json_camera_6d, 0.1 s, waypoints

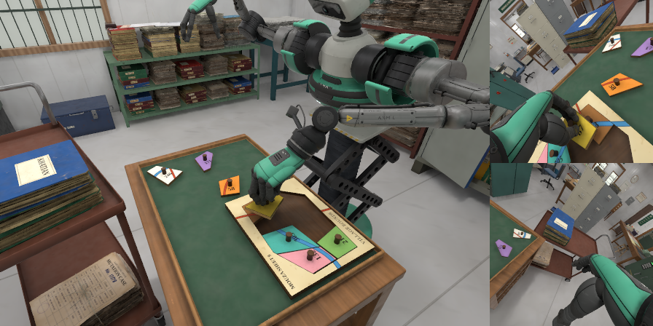R -146 -442 929, 1 83 56, -88 27 -39, 96, tips 15 -12 123, 21 106 124, 4 106 125, -13 107 122, -28 104 102. L 51 80 623, -2 82 57, 95 -16 27, 5, tips 15 -36 124, 24 -54 125, 7 -58 126, -10 -41 61, -22 -40 56. Base. Camera 489, -1 -83 -56
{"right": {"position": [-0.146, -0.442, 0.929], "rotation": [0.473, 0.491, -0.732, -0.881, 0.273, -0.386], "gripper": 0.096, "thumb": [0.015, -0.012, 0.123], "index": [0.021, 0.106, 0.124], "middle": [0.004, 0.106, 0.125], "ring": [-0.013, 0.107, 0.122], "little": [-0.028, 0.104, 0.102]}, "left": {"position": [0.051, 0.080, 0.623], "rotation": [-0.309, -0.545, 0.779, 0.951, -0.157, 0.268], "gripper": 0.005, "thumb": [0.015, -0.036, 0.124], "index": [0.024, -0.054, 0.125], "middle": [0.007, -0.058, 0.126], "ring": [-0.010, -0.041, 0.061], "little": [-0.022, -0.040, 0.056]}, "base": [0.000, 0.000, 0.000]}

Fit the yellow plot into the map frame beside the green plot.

{"right": {"position": [-0.146, -0.442, 0.929], "rotation": [0.473, 0.492, -0.731, -0.881, 0.273, -0.386], "gripper": 0.096, "thumb": [0.015, -0.012, 0.123], "index": [0.021, 0.106, 0.124], "middle": [0.004, 0.106, 0.125], "ring": [-0.013, 0.107, 0.122], "little": [-0.028, 0.104, 0.102]}, "left": {"position": [0.135, 0.098, 0.596], "rotation": [-0.044, -0.572, 0.819, 0.999, -0.009, 0.047], "gripper": 0.000, "thumb": [0.015, -0.041, 0.123], "index": [0.024, -0.054, 0.125], "middle": [0.007, -0.054, 0.124], "ring": [-0.010, -0.041, 0.061], "little": [-0.021, -0.040, 0.056]}, "base": [0.000, 0.000, 0.000]}
